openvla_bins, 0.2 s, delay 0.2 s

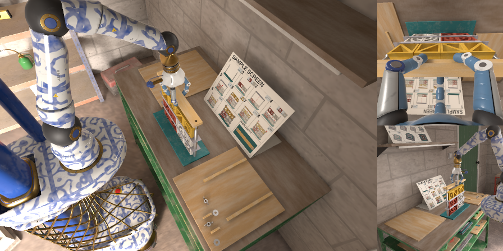R -49 -120 966, 7 56 83, 4 -83 56, 56, tips 0 -37 147, 34 19 147, -27 16 148. Base. Camera 992, 0 -58 -81

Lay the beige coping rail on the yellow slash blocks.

128 130 130 128 128 128 74 128 128 128 128 128 128 128 128 128 128 128 128
